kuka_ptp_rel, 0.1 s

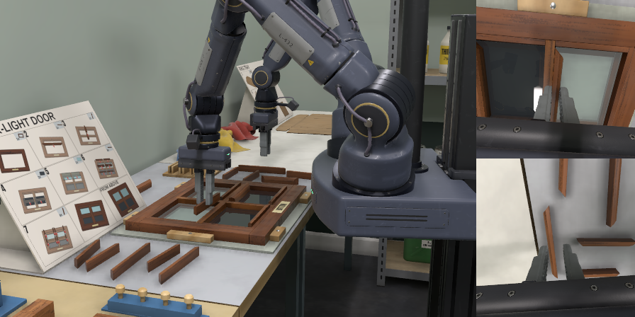R joints 49 24 6 113 -32 32 -6, 313 -459 70, 1 0 -100, 22 98 0, 22. L joints -22 53 5 103 -40 41 -42, 421 19 60, 1 5 -100, 98 -22 0, 11. Torso joints 570. Base. Camera 201 1331 460, 11 -97 -22, -99 -11 -1

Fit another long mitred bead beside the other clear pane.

R: PTP_REL {A1 0.01, A2 0.91, A3 -0.47, A4 -0.19, A5 -0.33, A6 -0.82, A7 0.08}
L: PTP_REL {A1 0.06, A2 0.04, A3 -0.01, A4 -0.05, A5 -0.02, A6 -0.01, A7 -0.05}
L: GRIP(0.0)
